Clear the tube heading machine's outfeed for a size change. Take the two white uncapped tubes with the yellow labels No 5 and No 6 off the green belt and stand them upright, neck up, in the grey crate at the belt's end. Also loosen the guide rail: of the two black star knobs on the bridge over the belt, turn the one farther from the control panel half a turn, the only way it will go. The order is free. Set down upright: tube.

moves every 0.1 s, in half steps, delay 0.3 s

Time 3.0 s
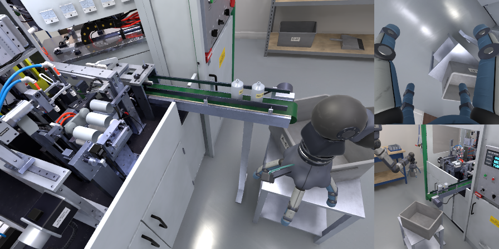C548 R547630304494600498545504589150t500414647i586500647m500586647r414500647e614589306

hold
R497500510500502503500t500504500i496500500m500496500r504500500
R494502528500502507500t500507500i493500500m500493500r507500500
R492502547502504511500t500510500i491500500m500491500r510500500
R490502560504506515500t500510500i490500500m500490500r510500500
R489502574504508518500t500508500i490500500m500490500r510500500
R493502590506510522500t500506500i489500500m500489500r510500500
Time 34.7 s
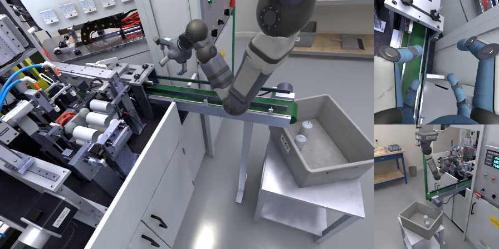C548 R465614446449566556573500568070t500457647i557500646m500543647r436500646e524626382

hold
R483502502497498498500t500503500i497500500m500497500r503500500
R461504506492494494500t500506500i493500500m500493500r507500500
R438504509490490490500t500509500i490500500m500490500r510500500
R425506506488488486500t500511500i489500500m500489500r511500500
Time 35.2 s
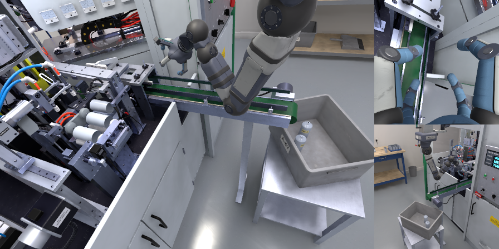C548 R465614446449566556573500568070t500457647i557500646m500543647r436500646e525626382

R411506505483486482500t500505500i489500500m500495500r512500500
R401504505481486478500t500505500i488500500m500494500r512500500
R401502505481486476500t500503500i488500500r512500500
R412502501479486474500t500503500i488500500r512500500
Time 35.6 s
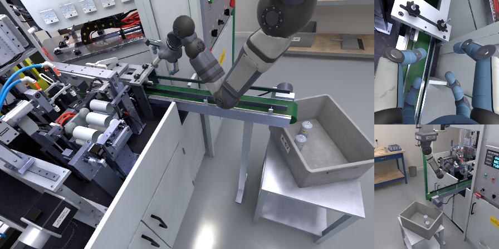C548 R453615447451573548569499572052t500466647i548500646m500534647r445500646e515621388

R424498498479488474500i494500500r512500500
R435498496481488476500i495500500r512500500
R448498496481490476500t500502500m500497499r502500500
R461498496482492474500t500508497i489500496m500489495r508500497
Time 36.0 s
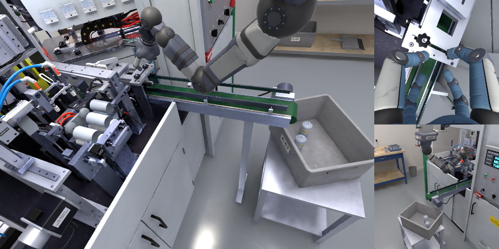C548 R433617447461587531561499579041t500471647i534500647m500528647r459500646e497607398

R471498496485494476500t500499500i498500500m500501500r502500500
R484500495486494479500t500498501r503500501
R494502495486494482500r502500501
R496502495488496483500
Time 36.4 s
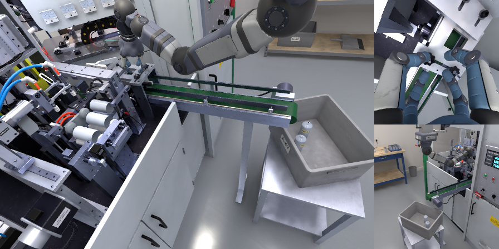C548 R422617446478596516555499584034t500475646i528500646m500524645r468500646e483590403

R501502496491498486500
R504500495492498487500
R506500495494498491500
R505498496495500494500
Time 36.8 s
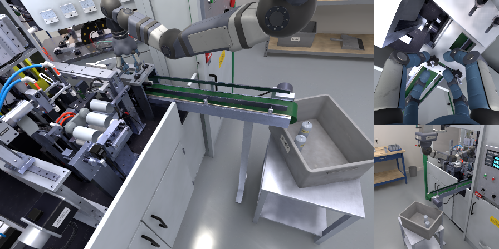C548 R420617445492600505551500586039t500472647i528500646m500528647r472500646e477576406

hold
hold
R500502500
hold
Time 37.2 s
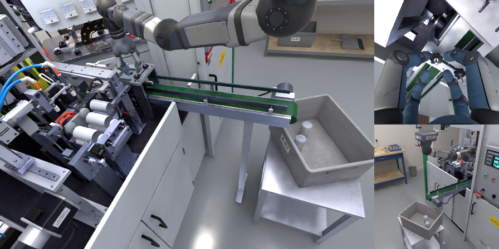C548 R421617444500600500551500586040t500472647i528500646m500528647r472500646e475570407

hold
hold
R500514500
R502528501500502500500
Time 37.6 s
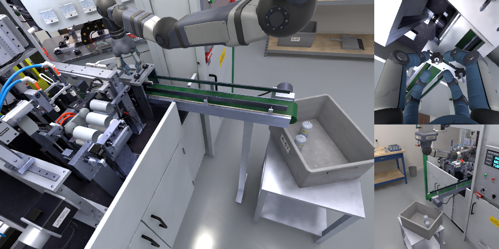C548 R421617444500600500551500586040t500472647i528500646m500528647r472500646e475569407

R504532501
R503528500500502500500
R502524501500502500500
R502516501500502500500
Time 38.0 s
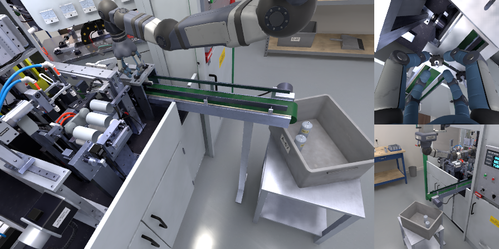C548 R421621444500600500552500586040t500472647i528500646m500528647r472500646e475570407

R500508500
hold
R500500500
hold
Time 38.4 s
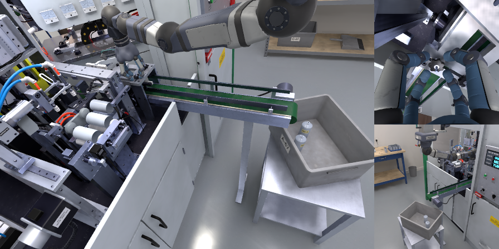C548 R422625444500600500553500585040t500472647i528500646m500528647r472500646e476573407

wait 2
R498500499t500505499i497500500m500497500r503500500
R498500499500498500500t500506499i493500500m500493500r506500500
Rt500506500i490500500m500490500r509500500
R500500497500496500500t500504500i495500500m499500500r501500500
R498500499500496500500t500504500i495500500r499500500
